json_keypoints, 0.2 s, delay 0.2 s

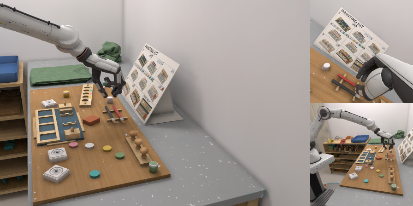R 750 400 933, 11 2 -99, 97 21 11, 18, tips 21 47 176, 34 86 178, 9 86 178, -14 57 94, -30 56 85. Base. Camera 755 -821 1416, 14 91 -40, 99 -14 4
{"arm": {"points": [737.1, 397.2, 1052.0, 732.0, 395.6, 930.7, 768.7, 403.5, 934.9], "thumb": [21.5, 46.7, 176.4], "index": [33.9, 85.6, 177.6], "middle": [8.5, 85.9, 177.6], "ring": [-14.0, 57.2, 93.7], "little": [-30.4, 55.8, 84.8]}, "base": [0.0, 0.0, 0.000]}

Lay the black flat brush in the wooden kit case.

{"arm": {"points": [737.3, 398.0, 984.0, 733.0, 396.9, 862.6, 769.7, 404.9, 867.1], "thumb": [21.6, 46.5, 176.4], "index": [33.5, 86.0, 177.3], "little": [-30.1, 55.9, 85.0]}}
